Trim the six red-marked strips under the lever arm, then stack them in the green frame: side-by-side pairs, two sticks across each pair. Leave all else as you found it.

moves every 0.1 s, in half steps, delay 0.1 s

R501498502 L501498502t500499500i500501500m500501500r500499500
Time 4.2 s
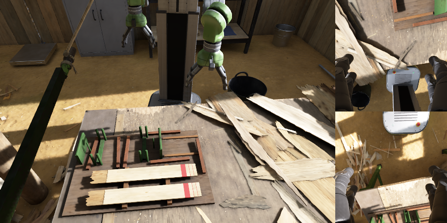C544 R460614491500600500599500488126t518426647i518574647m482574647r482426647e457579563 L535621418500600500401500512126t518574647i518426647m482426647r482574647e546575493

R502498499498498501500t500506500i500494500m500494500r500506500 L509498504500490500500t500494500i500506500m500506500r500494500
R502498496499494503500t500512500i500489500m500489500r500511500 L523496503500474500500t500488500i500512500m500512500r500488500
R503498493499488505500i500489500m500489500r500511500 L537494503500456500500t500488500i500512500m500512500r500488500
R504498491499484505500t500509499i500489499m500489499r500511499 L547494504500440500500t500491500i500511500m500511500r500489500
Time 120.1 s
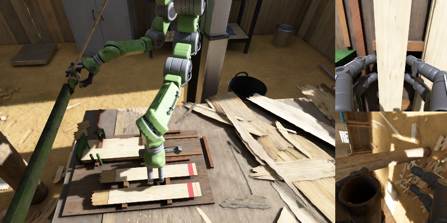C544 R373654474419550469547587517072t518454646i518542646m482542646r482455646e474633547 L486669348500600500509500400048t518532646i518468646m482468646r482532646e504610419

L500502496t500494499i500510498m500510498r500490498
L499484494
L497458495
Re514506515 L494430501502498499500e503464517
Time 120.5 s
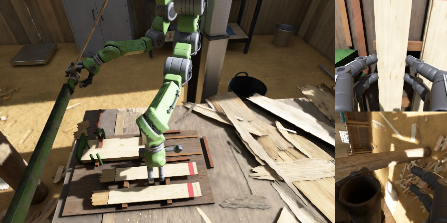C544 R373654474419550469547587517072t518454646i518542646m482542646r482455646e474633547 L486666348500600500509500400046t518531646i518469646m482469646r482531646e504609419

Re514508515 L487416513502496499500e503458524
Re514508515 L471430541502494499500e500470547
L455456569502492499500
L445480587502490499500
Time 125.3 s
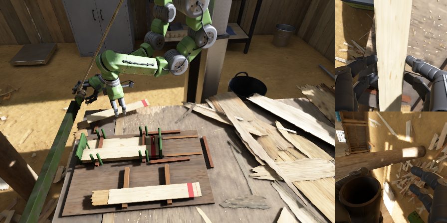C544 R373680473419549468547587516073t518453646i518542646m482542646r482452645e473637546 L438664426500600497540497408046t518531646i518469646m482469646r482531646e503623459

R498422501 L518444417488522496500
R498430501i500499500m500499500r500506501 L519464404488522496500
R497444499r500504501 L520480397488522496500
R499462498t500501501i500502500m500502500r500502501 L521494396488522496500
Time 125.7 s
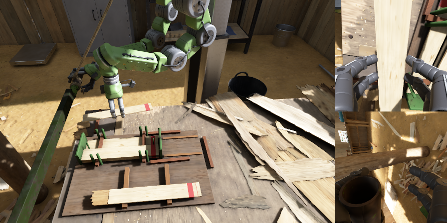C544 R373661474419549468547587516069t518455646i518540646m482540646r482456646e475634547 L442652409501599489525489404046t518531646i518469646m482469646r482531646e500616455

R499476498 L522502400489520497500
R499492498t500500501 L519508411491516496500
Ri500502500m500502500r500502500 L514510426492512498500
Rr500501500 L511514444495508499500
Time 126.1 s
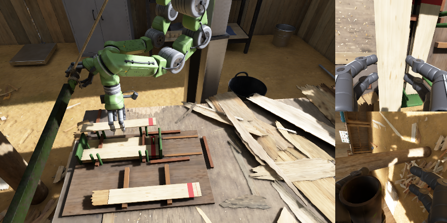C544 R373654474419550469547587517071t518454647i518541646m482541646r482455646e474632547 L447652390502598483512483402046t518531646i518469646m482469646r482531646e498615449

Rt500501500 L507516461497506499500
Rt500502500i500499500m500499500r500502500 L501512478
Rt500503500i500498500m500498500r500504500
Ri500497500m500497500
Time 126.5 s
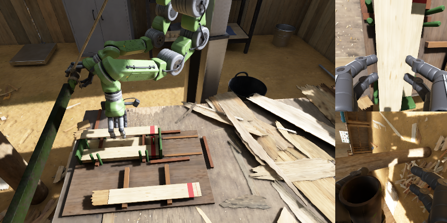C544 R373654474419549469546587517072t518454647i518542646m482542646r482455646e474632547 L449653383501598481509481402046t518531646i518469646m482469646r482531646e497615445

Rt500502500i500499500m500499500r500503500
Rt500501500r500501500 L498510497
Ri500501500m500501500 L498524497e516502518
Ri500502500m500502500e514512515 L498540497499500498500e515498517
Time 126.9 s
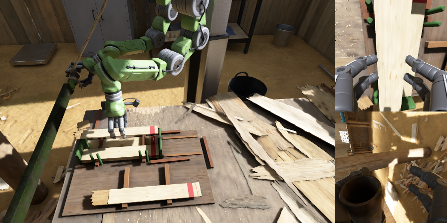C544 R373654474419549469546587517070t518454647i518540646m482540646r482456646e474632547 L449654383501598481509481402046t518531646i518469646m482469646r482531646e497615446

Rr500501501 L496552498
Rt500501500 L496554498
Rr500501501 L495544496
Rt500500501 L496532498
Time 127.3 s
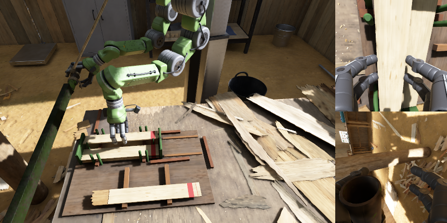C544 R373654474419550469547587517072t518454646i518542646m482542646r482455646e474633547 L449663383502598480508480402046t518531646i518469646m482469646r482531646e498617447

Ri500501500m500501500 L498518497
hold
Rt500504500i500498500m500498500r500505500 L498506497
Rt500508500i500492500m500492500r500510500
Lt500495499i500506499m500506499r500493499
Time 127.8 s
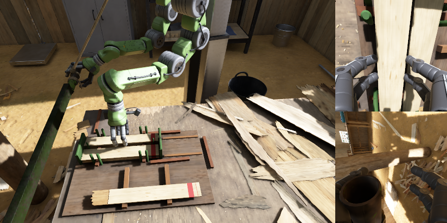C544 R373654474419550469547587517073t518453647i518542646m482542646r482455646e474633547 L449665383502598480509480402046t518531646i518469646m482469646r482531646e499619447

Rt500505500 Lt500498500i500502500m500502500r500498500
Rt500501500i500499500m500499500r500503500 Lt500501500i500499500m500499500r500501500
Rt500499500i500503500m500503500r500499500 Lt500502500i500499500m500499500r500501500
Rt500498500i500505500m500505500 Lt500502500i500498500m500498500r500502500
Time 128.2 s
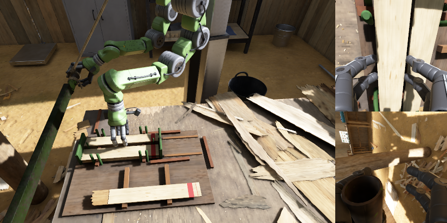C544 R373654474419550469547587517061t518459647i518535646m482535646r482460646e474633547 L449665383502598480508480402048t518532647i518468646m482468646r482532647e499619447

Rt500498500i500505500m500505500r500498500 Lt500503500i500498500m500498500r500502500
Rt500498500i500504500m500504500 Lt500503500i500497500m500497500r500503500
Rr500499500 Lm500497500
Ri500502500m500502500 Li500498500
hold
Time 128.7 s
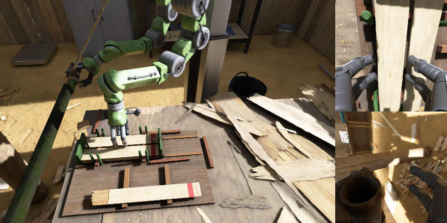C544 R373654474419550469547587517071t518454647i518541646m482541646r482456646e474633547 L449665383502598480509480402055t518536647i518465646m482465646r482535646e499619447

L498502497i500499500m500499500r500501500
Ri500501500m500501500 L503486493
Rr500500501 L514464492503500501500
Ri500501500m500501500 L534446487505500501500
L557442482507500500500
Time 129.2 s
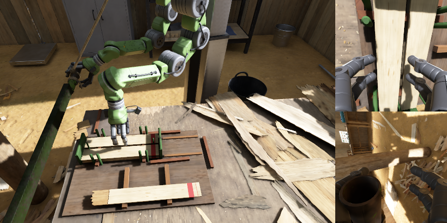C544 R373654474419550469547587517072t518454647i518542646m482542646r482455646e474633547 L450661383501598481508481402055t518536647i518464646m482464646r482536646e499617447

Rr500502500 L579454480509500499500
Rr500503500 L594474485511500498500
Ri500499500m500499500r500504500 L603490496512500500500
Re515502517 L603500508512498500500e544496541
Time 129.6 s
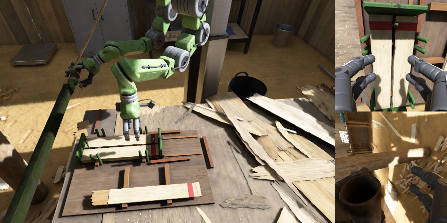C544 R373654474419550469547587517072t518454647i518542646m482542646r482455646e474633547 L466651380500599486508486401055t518536647i518464646m482464646r482536646e504612448

L601506521512498497500e543500551
Rr500502500 L597512533512500497500e539502561
Ri500501500m500501500 L590516544511500498500e536502572
Rr500501500 L580520552511500498500e530500577
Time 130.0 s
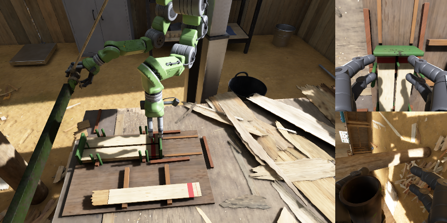C544 R373654474419550469547587517072t518454647i518542646m482542646r482456646e474633547 L487650385500600494509494401055t518536647i518464646m482464646r482536646e512612454

L566522551e524500574
Re515504517 L551524546506500499500e517508567
Re515502517 L534526533506500499500e511512554
L520524521
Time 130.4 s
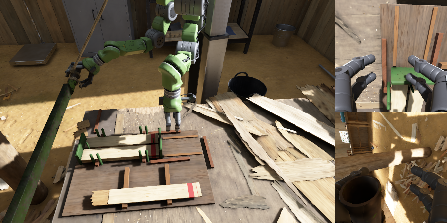C544 R373654474419550469547587517072t518454647i518542646m482542646r482455646e474633547 L501654396499600498509498400055t518536647i518464646m482464646r482536646e516614466

L508518509
hold
hold
hold
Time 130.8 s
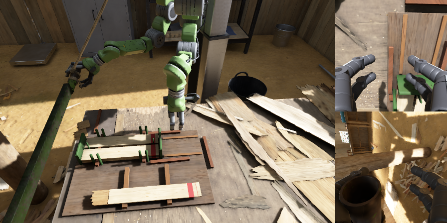C544 R373654474419549469546587517072t518454647i518542646m482542646r482455646e474633547 L504656399500600500509500400055t518536647i518464646m482464646r482536646e517616469

L498510497t500499500i500501500m500501500r500499500
L498518497t500493500i500506500m500507500r500493500
L498526497t500488500i500512500m500512500r500488500
L498528497t500488500i500512500m500512500r500488500
L498532497t500488500i500512500m500512500r500488500
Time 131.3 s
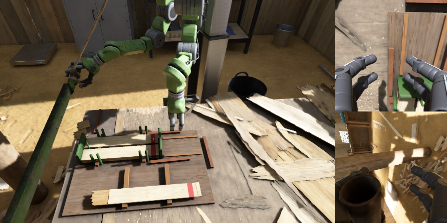C544 R373654474419549469546587517072t518454647i518542646m482542646r482455646e474633547 L504659400500600500509500400045t518530647i518469646m482469646r482531647e517617469

L498534497t500498500i500501500m500501500r500498500
L500534496t500495498i500506498m500507498r500493498
L498532497t500498500i500502500m500502500r500498500
L498530497t500496500i500504500m500504500r500496500
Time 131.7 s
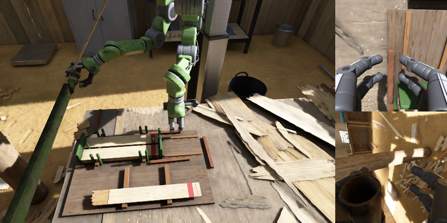C544 R373654474419549469546587517072t518454647i518542646m482542646r482455646e474633547 L504664400500600500509500400028t518521646i518477646m482478646r482522646e517620470

L498526497t500497501i500502501m500503501r500497501
L498522497i500503501
L498520497t500497499i500504499m500504499r500495499
L498516497t500499500i500501500m500501500r500499500
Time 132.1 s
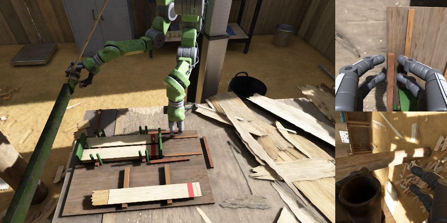C544 R373654474419549469546587517072t518454647i518542646m482542646r482455646e474633547 L505669400500600500509500400019t518517647i518481646m482482646r482518647e517623471

L498514497i500501500
Lt500501501
hold
hold
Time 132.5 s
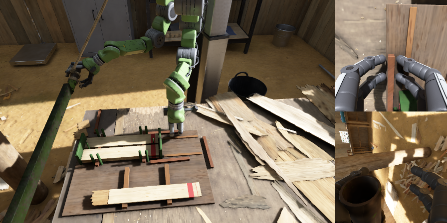C544 R373654474419549469546587517072t518454647i518542646m482542646r482455646e474633547 L504671399500600500509500400017t518517647i518483646m482483646r482516646e517624471

hold
hold
L501504497
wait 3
Lt500495500i500505500m500504500r500495500
hold
